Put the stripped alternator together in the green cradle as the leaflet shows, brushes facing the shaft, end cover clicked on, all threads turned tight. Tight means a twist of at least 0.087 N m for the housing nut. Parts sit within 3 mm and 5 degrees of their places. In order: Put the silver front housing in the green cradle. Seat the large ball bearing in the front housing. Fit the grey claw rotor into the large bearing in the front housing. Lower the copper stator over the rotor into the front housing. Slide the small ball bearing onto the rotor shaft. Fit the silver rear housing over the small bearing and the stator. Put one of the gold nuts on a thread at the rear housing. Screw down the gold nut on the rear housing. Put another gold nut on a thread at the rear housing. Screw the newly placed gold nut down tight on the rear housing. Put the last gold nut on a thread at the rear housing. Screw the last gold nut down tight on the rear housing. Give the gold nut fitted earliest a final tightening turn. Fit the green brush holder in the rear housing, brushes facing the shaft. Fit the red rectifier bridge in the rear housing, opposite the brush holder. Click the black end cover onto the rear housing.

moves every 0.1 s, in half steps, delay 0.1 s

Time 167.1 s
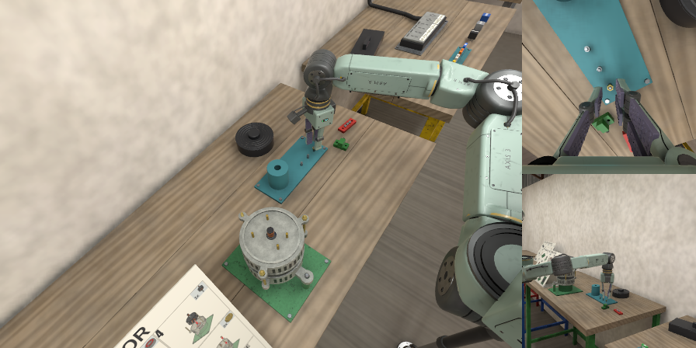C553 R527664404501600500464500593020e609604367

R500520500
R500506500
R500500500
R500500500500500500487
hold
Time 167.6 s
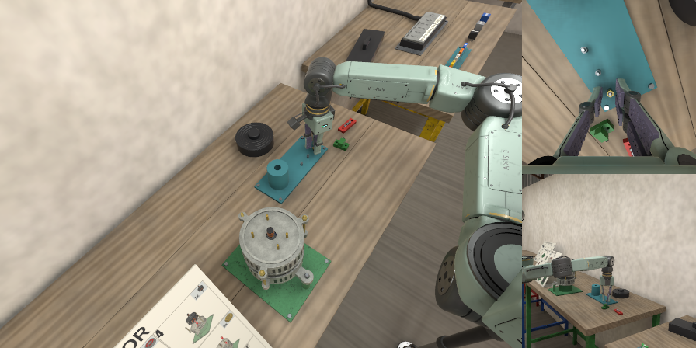C553 R527668404500600501463499593020e610606367

hold
hold
hold
hold
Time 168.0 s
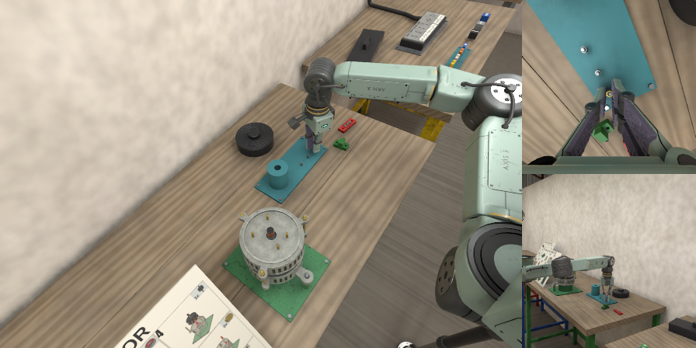C553 R527668404500600501463499593008e610606367

R500498500500500500497
R500486500
R500474500
R500478500
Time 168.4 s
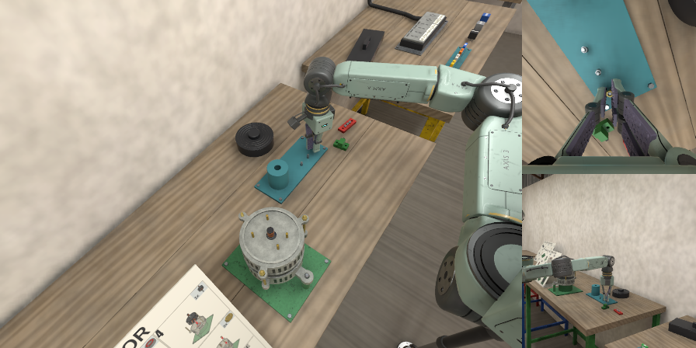C553 R527667404500600501463499593007e610606367

hold
hold
hold
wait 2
R487482480500486500500
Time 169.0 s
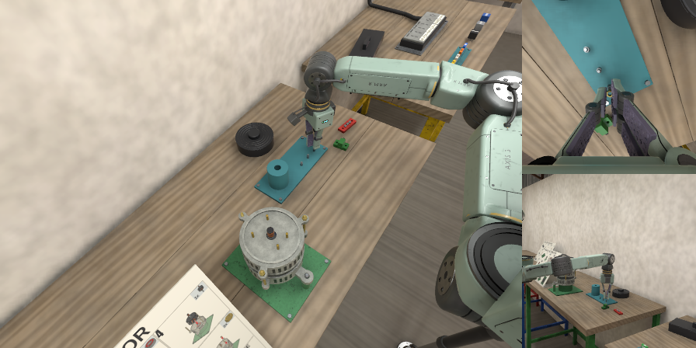C553 R527664404500600501463499593006e610605367

R472462459500470500500
R459448441500460500500
R453442433499454498500
R451440431499452498500
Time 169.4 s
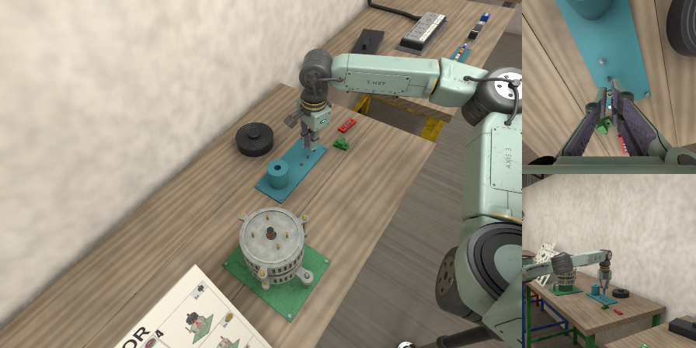C553 R522658397500600501448499585006e607602367

R451440431500452500500
R451440431500452500500
R451440431499452498500
R450440430497452500500
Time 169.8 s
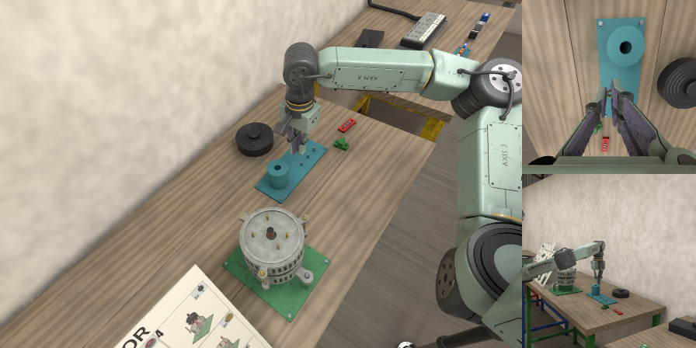C553 R512645382500600501422499562006e600596367

R451440431498452501500
R453442433500452500500
R451444431500452500500
R447458425499452498500
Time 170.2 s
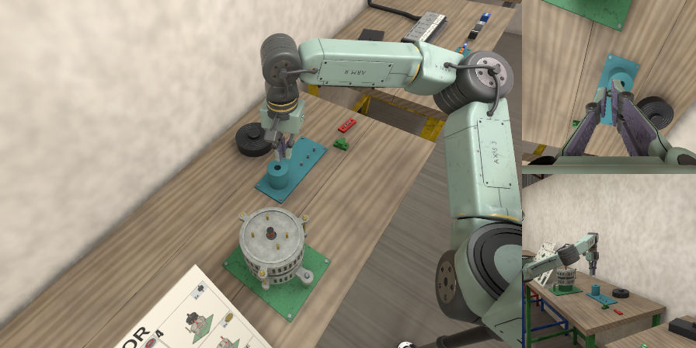C553 R502632368500600501405499531006e590592367

R446476421499452498500
R442490419500452500500
R441498417500452500500
R441502417500452500500
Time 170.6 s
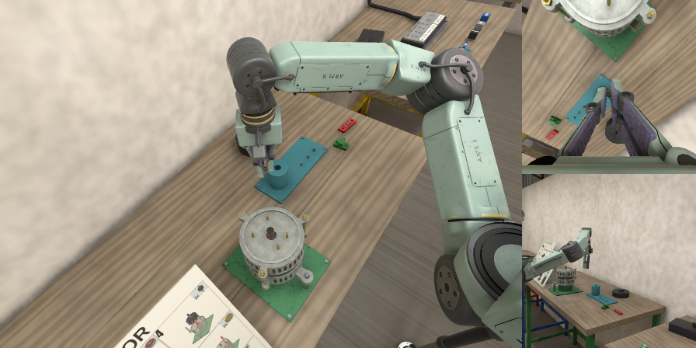C553 R490626351500600501400500496006e575590366

R443502420498454501500
R454500435498464501500
R468500454500474500500
R484500475500486500500
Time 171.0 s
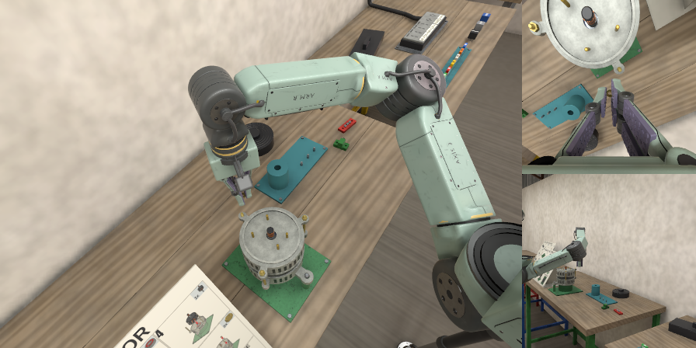C553 R479626335500600501406500465006e560590365

hold
R500500500498500501500
hold
R500502497
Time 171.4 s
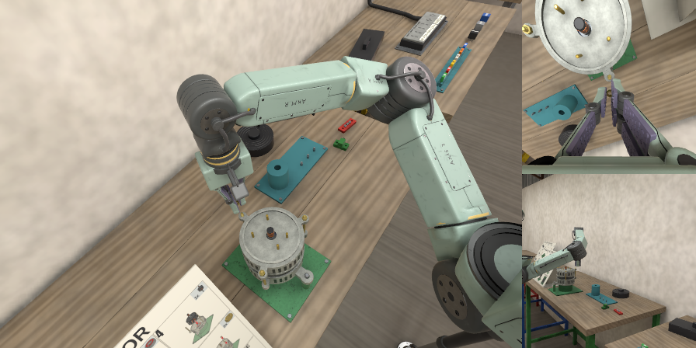C553 R477626332500600501409500459006e557590364

R506504488
R513508478498500501500e510494500
R512510479
R508512487
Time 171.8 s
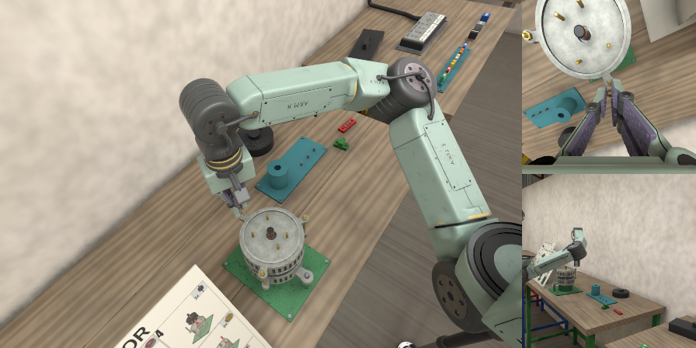C553 R478627330500600500409500459006e558590364

R501512494
R500512497
R500510500
R500510500500508500500
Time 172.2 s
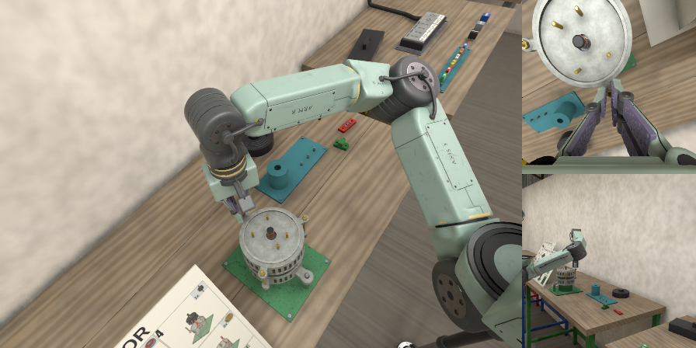C553 R479629328499600500409499459006e559590364

R500506500500550500500
R500502500500594500500e505490496
R499502498500616500500e500500500
R499502498498620501500e500500500
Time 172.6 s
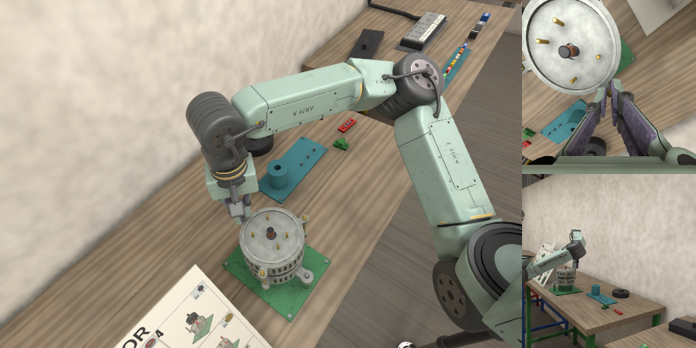C553 R479630328500600500400500492006e559589364

R499502498500624500500e498504501
R499502498500620500500e500502500
R499502498498622501500e500500500
R497502500498622501500e497506502
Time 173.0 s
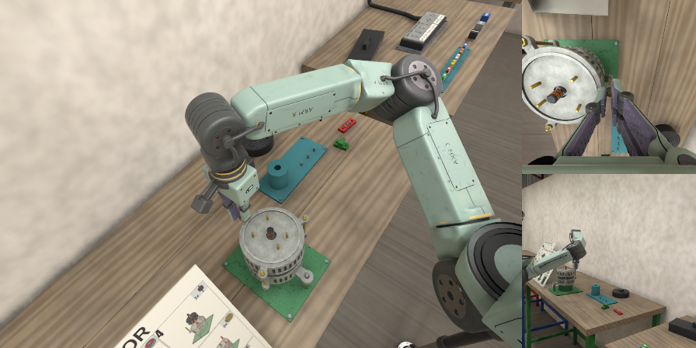C553 R479630327500600500429500571006e559589364

R497502500497620500500e497500500
R497502500499616498500e496504501
R497502500500576500500
hold
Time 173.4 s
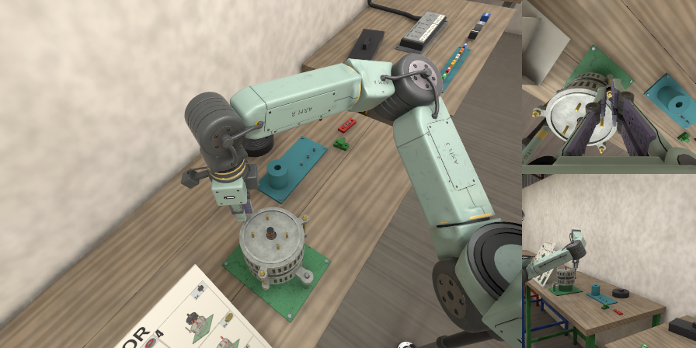C553 R478630327500600500508500600006e559589364

hold
hold
R500502500500500500505
R500500500500492500509
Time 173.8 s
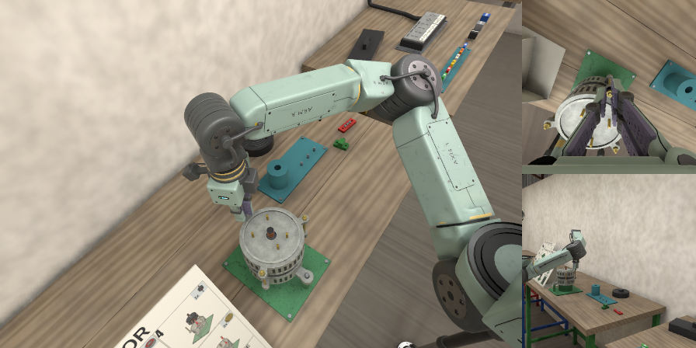C553 R478630327500600500521500598006e559589364

R500496500500450500500
R501490502500406500500
R501492502500382500500
R500496503500380500500e486534511
